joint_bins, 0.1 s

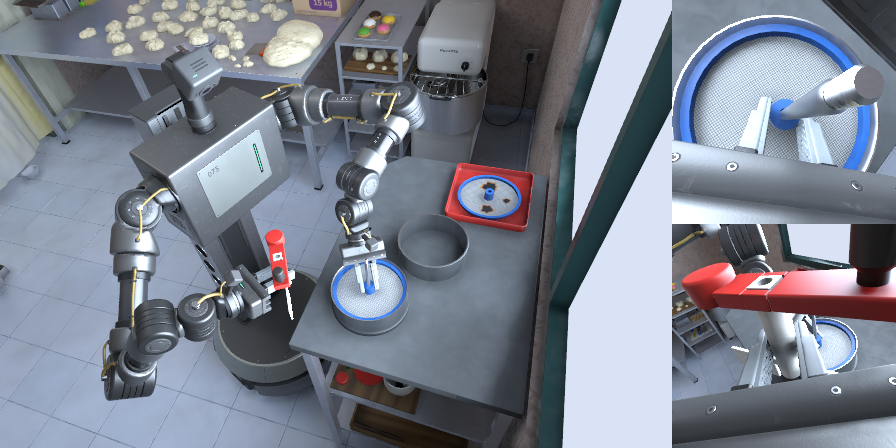R joints 47 43 -9 125 -69 19 -97, 467 -152 272, 16 96 -21, 99 -17 0, 23. L joints 103 18 -109 114 -50 -23 -38, 549 25 74, 44 -36 -82, -63 -77 0, 27. Torso joints 671. Camera 1002 -468 1066, -50 45 -74, 76 64 -11

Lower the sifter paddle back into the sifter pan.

128 128 128 128 128 128 128 26 128 128 128 128 128 128 128 35 128
